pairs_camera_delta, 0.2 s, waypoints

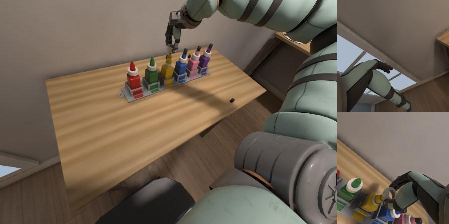R 12 -246 439, -17 54 83, -38 -81 45, 28, tips 11 20 104, 18 60 105, 3 62 105. L -500 57 6, -17 54 83, 75 61 -24, 81, tips 13 10 103, 18 -89 104, 3 -90 105. Base. Camera 405, 17 -54 -83

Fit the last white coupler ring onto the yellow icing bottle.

R: position x=-3 y=+7 z=+10 grip=-15 thumb thumb_x=+1 thumb_y=+16 thumb_z=-5 index index_x=-1 index_y=-10 index_z=-3 middle middle_x=+1 middle_y=-6 middle_z=-2 | L: position x=+0 y=+0 z=+0 | base forward=+0 left=+0 turn_left=+0.0
